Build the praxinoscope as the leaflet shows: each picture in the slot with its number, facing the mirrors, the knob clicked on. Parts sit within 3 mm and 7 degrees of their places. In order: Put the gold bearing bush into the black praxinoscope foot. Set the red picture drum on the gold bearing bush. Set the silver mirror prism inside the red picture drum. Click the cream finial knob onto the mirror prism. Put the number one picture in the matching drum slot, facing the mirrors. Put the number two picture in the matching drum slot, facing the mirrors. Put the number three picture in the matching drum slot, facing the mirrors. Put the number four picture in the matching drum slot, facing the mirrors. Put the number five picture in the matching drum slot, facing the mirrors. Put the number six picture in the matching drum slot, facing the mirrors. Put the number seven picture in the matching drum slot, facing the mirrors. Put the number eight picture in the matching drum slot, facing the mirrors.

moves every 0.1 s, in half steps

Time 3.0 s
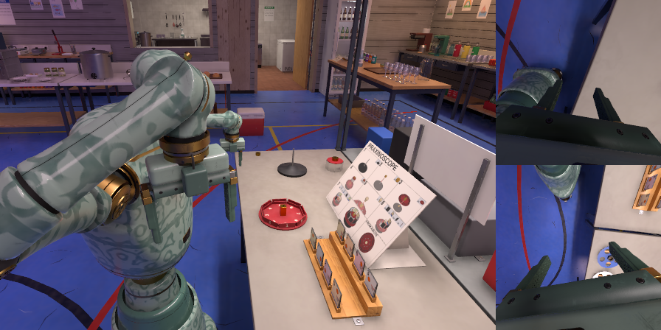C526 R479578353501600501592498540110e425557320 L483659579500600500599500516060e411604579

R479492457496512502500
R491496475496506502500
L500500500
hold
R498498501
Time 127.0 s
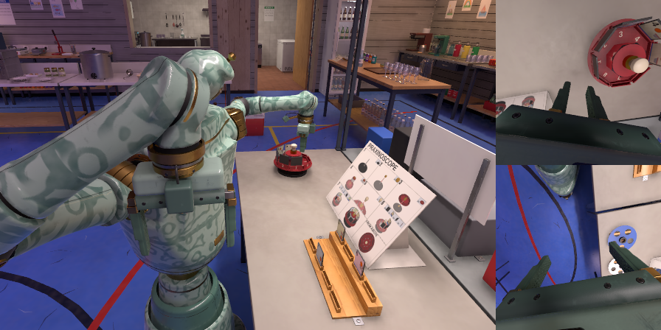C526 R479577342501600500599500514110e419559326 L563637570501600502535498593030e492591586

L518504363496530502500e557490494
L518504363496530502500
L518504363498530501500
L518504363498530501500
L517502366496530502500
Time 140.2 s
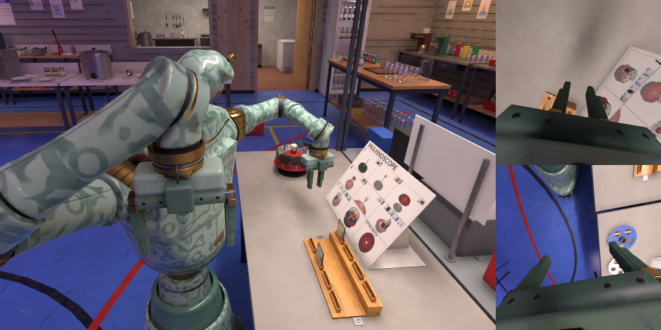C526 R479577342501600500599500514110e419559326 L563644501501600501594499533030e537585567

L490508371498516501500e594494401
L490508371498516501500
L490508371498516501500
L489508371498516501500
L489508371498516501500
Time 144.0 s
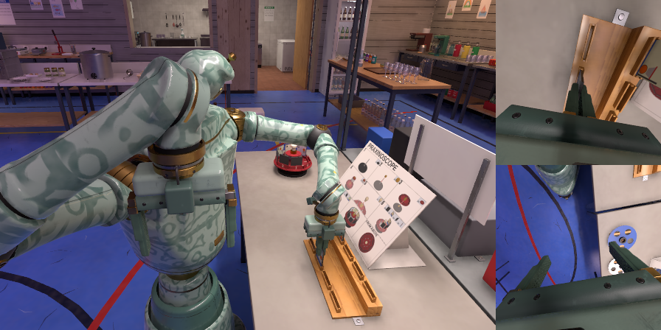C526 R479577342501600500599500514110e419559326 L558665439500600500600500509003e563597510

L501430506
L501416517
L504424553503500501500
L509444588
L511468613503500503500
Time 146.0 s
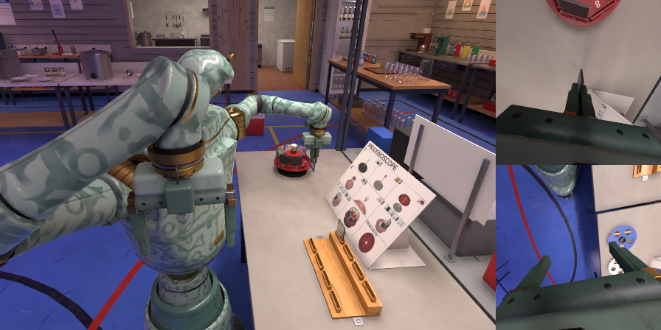C526 R479577342501600500599499514110e419559326 L571641557499600508600500507003e508586583

L514494630
L513494632504500498500
L513492632505500498500e488506503
L514494630e498512501
L512504626506500499500
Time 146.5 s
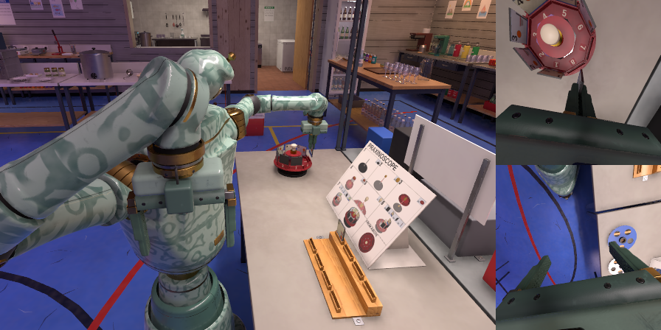C526 R479577342501600500599499514110e419559326 L575640591499600510600500507003e503588584

L512514615
L507532580
L503546545504502498500
L501542522504502498500
L500530509
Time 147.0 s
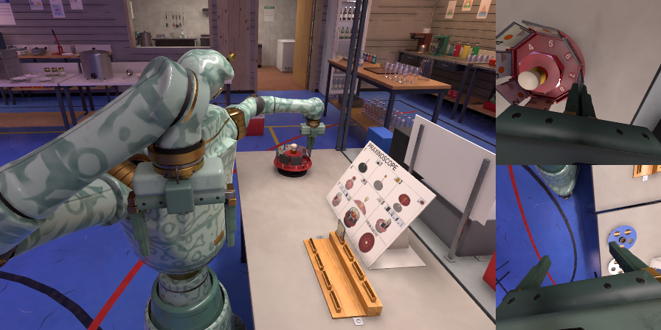C526 R479577342501600500599499514110e419559326 L577649606499599512600500507003e507588583

L499516503
hold
hold
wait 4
L500502500
L500506500
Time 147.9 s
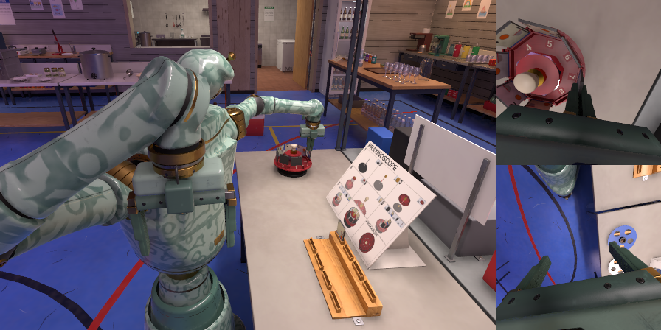C526 R479577342501600500599499514110e419559326 L577651606499599512600500507003e507588583

L499508503
L498510501
L500510500
L502510499
L504508498
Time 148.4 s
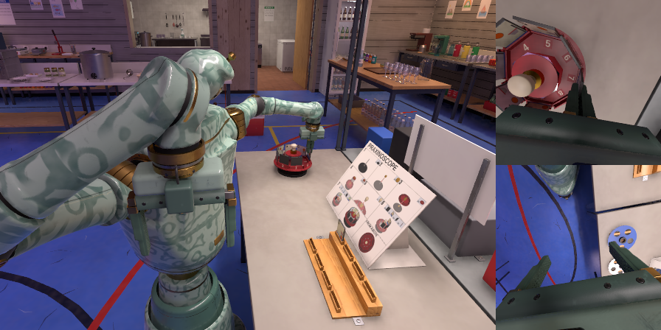C526 R479577342501600500599499514110e419559326 L577654606499599512600500507003e508588583

L500506496
L500506496498500501500
L500508500494500501500
L501510502491500500500
L499508503488500499500
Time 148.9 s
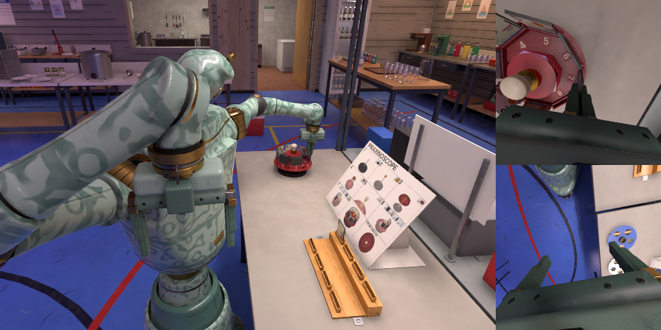C526 R479577342501600500599499514110e419559326 L577656606499600509600501506003e509588583

L499508503488500499500
L498510505490500498500
L500508504491500500511
L499506503494500501500
hold
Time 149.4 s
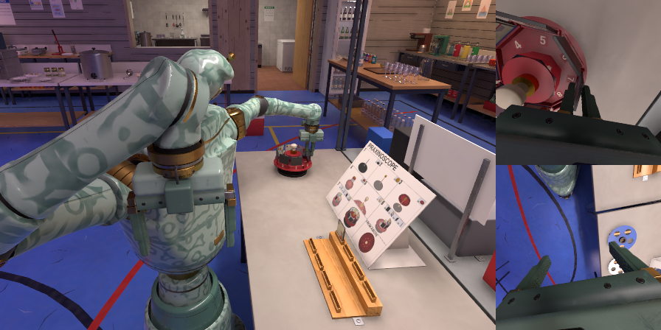C526 R479577342501600500599499514110e419559326 L577658607499600499600501506014e511588582

hold
hold
hold
hold
hold
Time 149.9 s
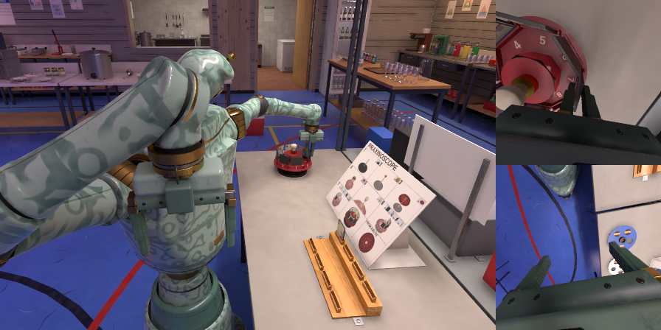C526 R479577342501600500599499514110e419559326 L577658607499600499600501506014e511588582

L498478501500500500516
L499454498
L500428489e486502504
L501416473e485502505
L501432438
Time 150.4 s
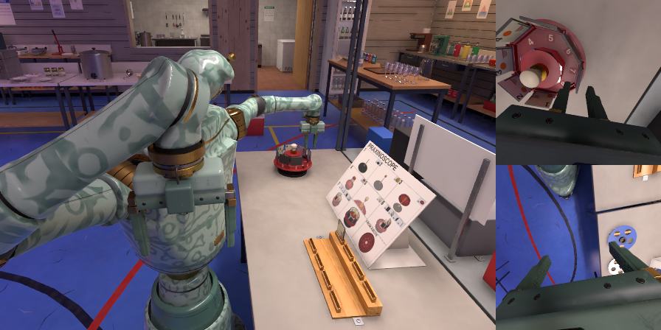C526 R479577342501600500599500514110e419559326 L577645604500600500600500506030e508589583

L501458399
L502482377498500501500
L502496368
L501502366e510496498
L501500366e525500493
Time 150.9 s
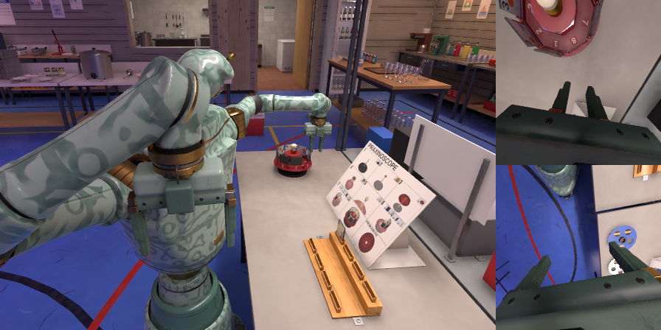C526 R479577342500600500599500514110e419559326 L577639573501600500600499506030e506587584

L501500366
L501502364
L501502366
L501500364499500503500
L501500364
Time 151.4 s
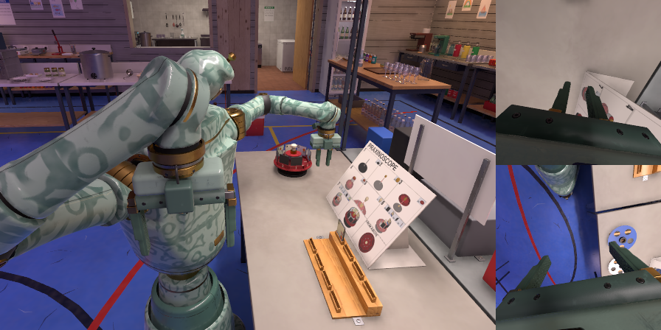C526 R479577343501600500599500514110e419559326 L578639538500600501600500507030e519585579

L501502366
L500502368e581490451
L501500366
L502498368
L500500367
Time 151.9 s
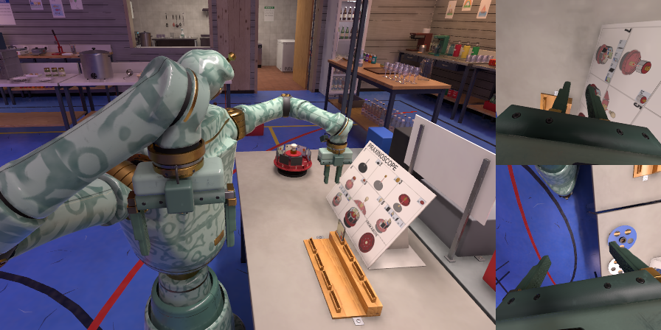C526 R479577342501600500599500514110e419559326 L579640502500600501600500506030e542583563

L501500370
L501500370
L502502372
L502508381
L502526411
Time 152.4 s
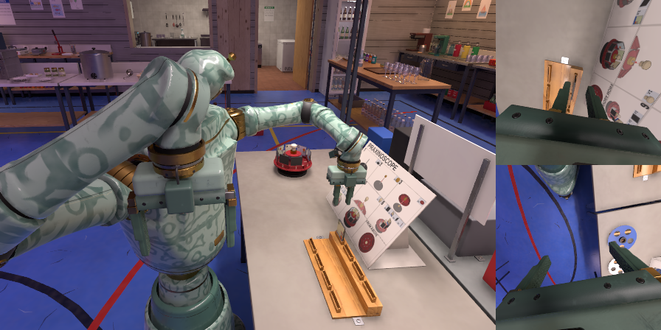C526 R479577342501600500599500514110e419559326 L579641467500600501600500507030e559581536

L500542445
L500540476
L501530493
L500516500
hold
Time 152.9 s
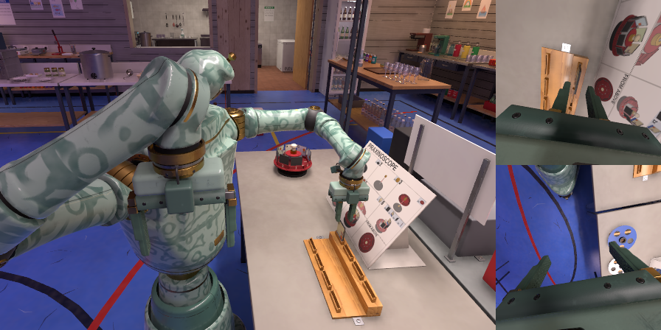C526 R479577342501600500599499514110e419559326 L579649460500600500600500506030e561586529

L500500500500498500500
hold
L500498500
hold
hold
hold
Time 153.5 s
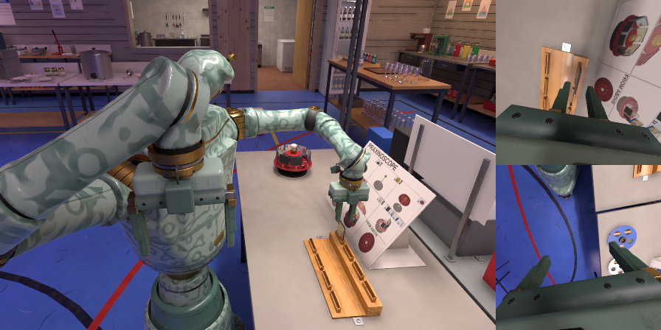C526 R479577342501600500599499514110e419559326 L579649460500600500600500507030e561586529

L498516501
L498532501
L498542501
L498544501
L496536502500498500500
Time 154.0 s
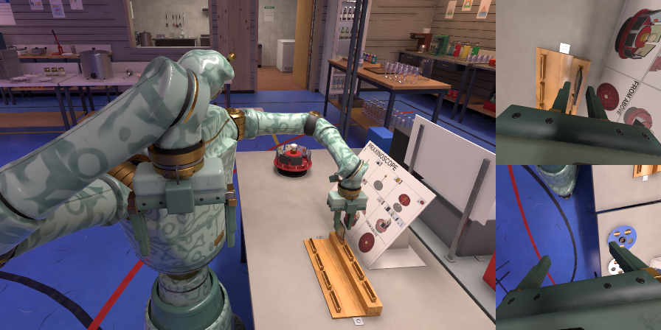C526 R479577342501600500599499514110e419559326 L579659460500600500600500507030e561591528

L498524501
L498512501
hold
hold
L500498500497500499470
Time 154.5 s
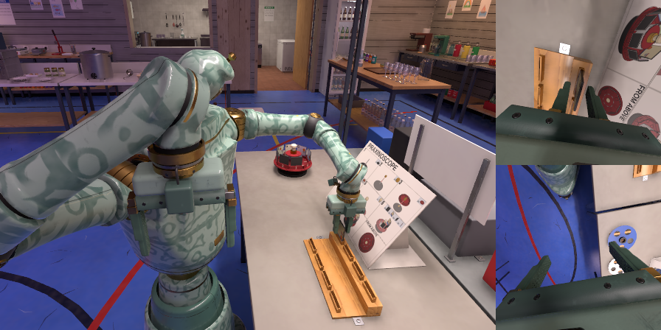C526 R479577342501600500599499514110e419559326 L579661460500600500600500508030e561592528

hold
L498500501500500500500
hold
hold
hold
L501478502
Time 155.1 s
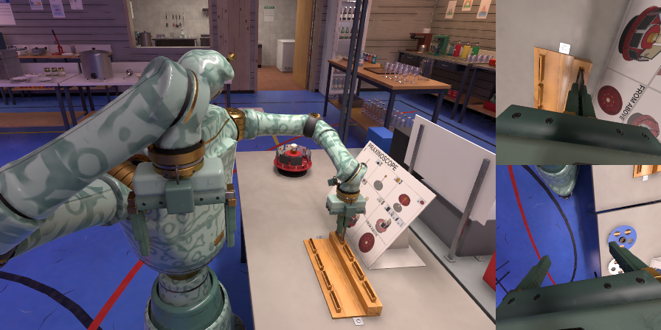C526 R479577342501600500599500514110e419559326 L579661460500600500600500508003e561592529

L499454503
L500426509500502500500e500452509
L499412522500504500500
L496426559503510501500
L493452597504516500500
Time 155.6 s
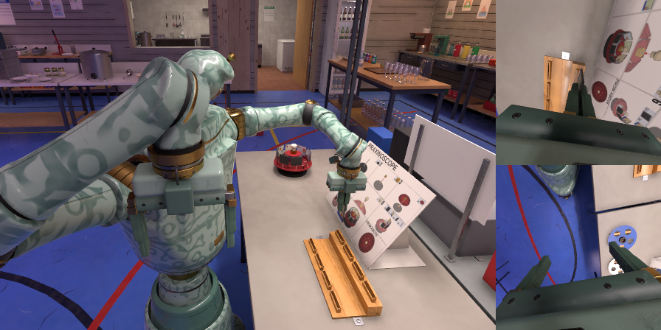C526 R479577342501600500599499514110e419559326 L579642469501600500600499503003e559582535

L491476622505522502500
L490490634505524502500
L490496636504524500500
L492498635504524500500
L490498636506524499500
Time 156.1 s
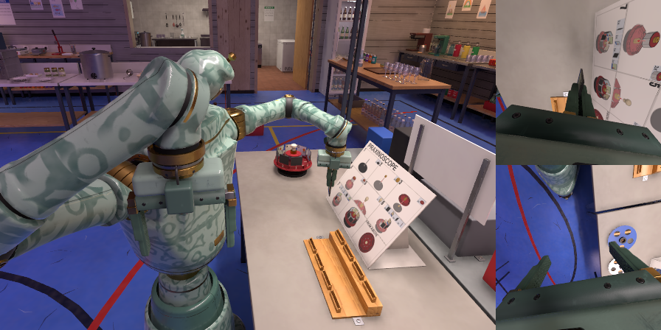C526 R479577342501600500599499514110e419559326 L577640504501600503598500481003e542583562

L490500636506522499500
L490498636505522498500
L492498635504524498500
L493498637504524498500
L491498637506524499500
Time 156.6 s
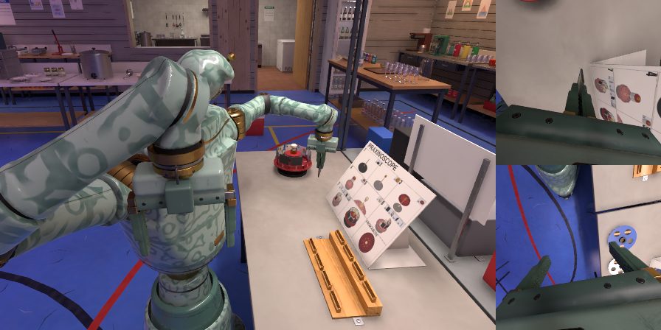C526 R479577342501600500599499514110e419559326 L574639540503600506592500460003e518585579

L490498636505524498500e423510528
L492498633505522498500e429518523
L492498635505522498500
L494498634505524498500
L493506630505522496500
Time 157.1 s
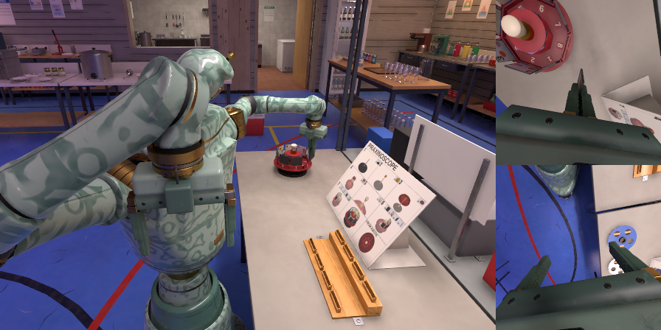C526 R479577343501600500599499514110e419559326 L572639576506599508581500441003e500588585

L494516619505520496500e471522504
L494534586505514498500e481524502
L498548549504508498500e492516501
L499544522e496510502
L499532507502502499500e498506501
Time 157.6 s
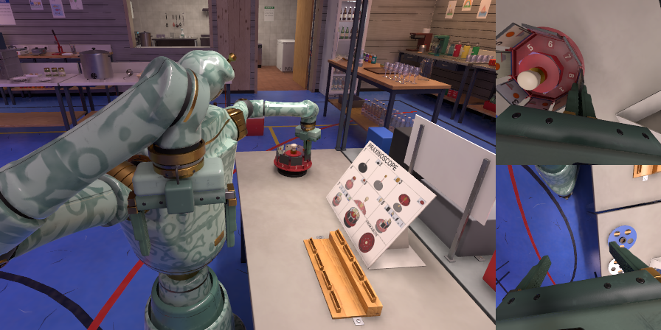C526 R479577342501600500599499514110e419559326 L571649592508599509575500434003e495593585

L498516501e498506496
hold
hold
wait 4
L500502500
L501506502498500501500
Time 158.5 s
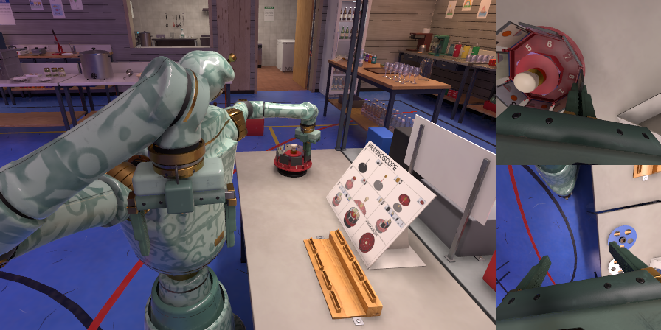C526 R479577342501600500599499514110e419559326 L571651592508599510575501434003e495594585

L501510502498498501500
L500510500
L500510500
L499508498
L499508498
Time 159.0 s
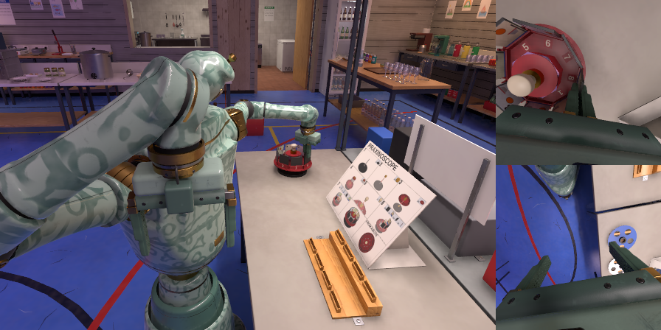C526 R479577342501600500599499514110e419559326 L572654592507599509575500434003e496594585

L498508496500502500500
L497506497498502501500
L497506499495500504500
L501510502494500505500
L503510501492500506500
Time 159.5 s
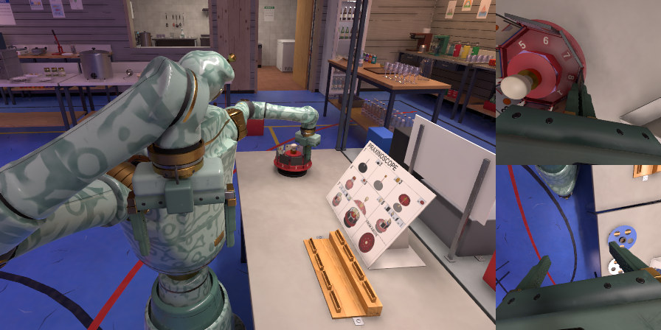C526 R479577342501600500599499514110e419559326 L571656592505600506575500434003e497594585

L503508503492500506500
L502508504493500508500
L501508502494500507511
L501506502495500504500
hold
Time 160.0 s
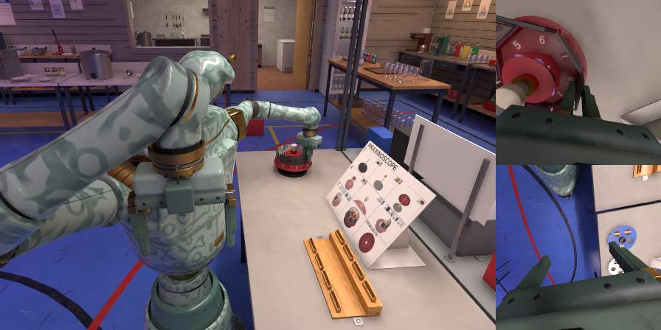C526 R479577342501600500599499514110e419559326 L572658592499600500575501434014e502593584

hold
L500496500
L500478500
L499454498
L498426495
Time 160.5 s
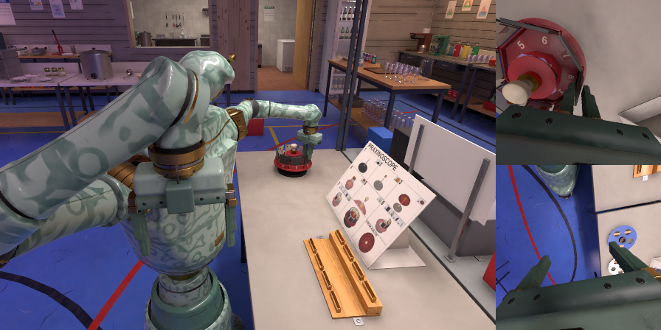C526 R479577343501600500599500514110e419559326 L572653592499600499575500434014e501592585

L495406485e496490502
L489414450e491492500
L481434412499500503540e487488501
L475460384499502503540e492486501
L473478372499502503528e498488501
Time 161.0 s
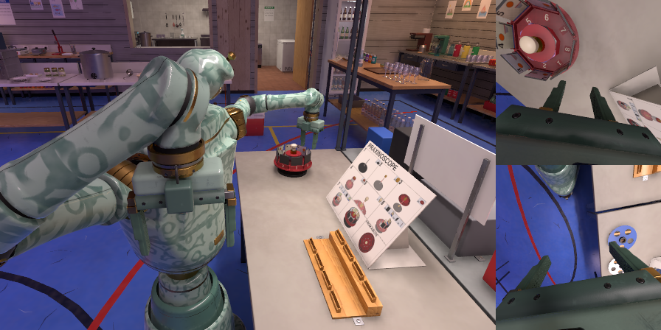C526 R479577342501600500599500514110e419559326 L568634575499600500575500434054e498589585

L472486368e506488499
L472490374e521490497
L476492392
L480492417
L485496443
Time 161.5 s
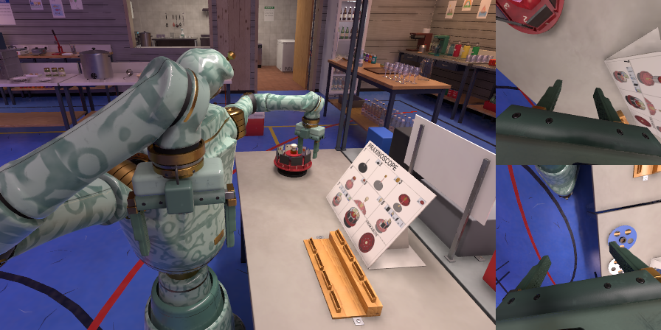C526 R479577342501600500599500514110e419559326 L562631546499600500575501433060e503586585

L492496462
L495498480
hold
hold
hold
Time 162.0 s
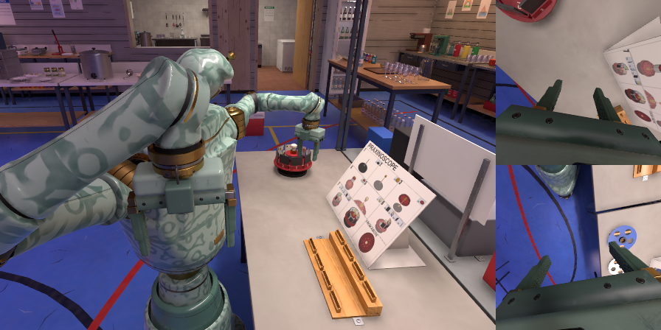C526 R479577342501600500599499514110e419559326 L561631541499600499574500433060e505585584

hold
hold
hold
hold
hold
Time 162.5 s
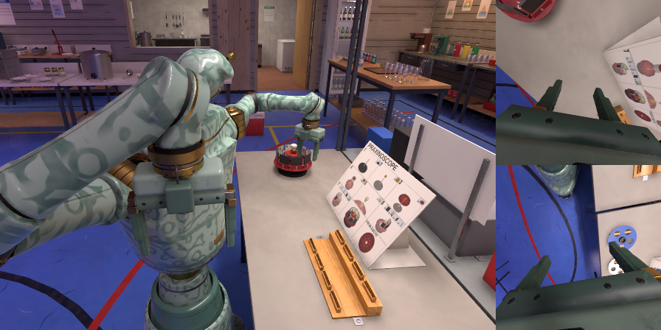C526 R479577342501600500599499514110e419559326 L561631541499600499574500433060e505585584

done
